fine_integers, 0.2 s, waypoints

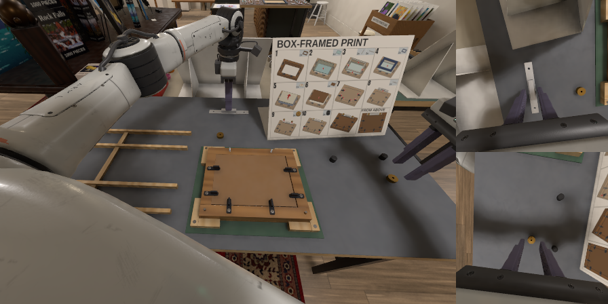R 566 -276 61, 0 0 -100, 91 41 0, 40. L 647 277 40, 0 0 -100, -91 -41 0, 30. Base. Camera 139 34 421, 58 28 -77, 44 -90 0
56614,-27595,6120,17118,26314,11,4035,64661,27691,4020,26327,-17081,-16,3027,0,0,0

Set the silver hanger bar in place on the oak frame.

56605,-27584,6155,17118,26313,12,4035,64661,27691,2320,26326,-17083,-8,3027,-1,3,2
